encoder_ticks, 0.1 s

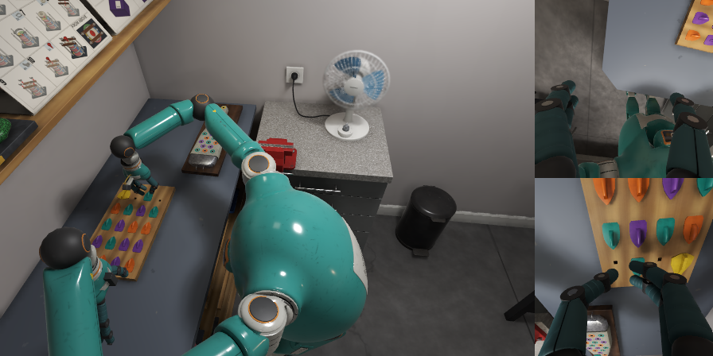R joints 113 82 -81 104 100 -93 57, 493 -309 102, -1 -11 -99, 99 -17 1, 15, tips 0 -16 146, 12 15 147, -12 16 147. L joints 123 72 -54 108 -59 115 -16, 400 189 282, 0 0 -100, 0 -100 0, 126, tips 0 75 145, 12 -74 147, -12 -74 147. Torso joints 412. Base. Camera 53 495 1002, 0 -69 -73, -100 2 -2
3339,2982,1125,3235,3187,987,2695,15,0,-16,146,12,15,147,-12,16,147,3450,2869,1437,3274,1372,3353,1863,126,0,75,145,12,-74,147,-12,-74,147,412,0,0,2048

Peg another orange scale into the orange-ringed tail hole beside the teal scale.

3366,2890,1109,3183,3190,992,2733,15,0,-17,146,12,16,147,-12,16,147,3452,2870,1438,3274,1373,3354,1863,126,0,75,145,12,-74,147,-12,-74,147,411,0,0,2048
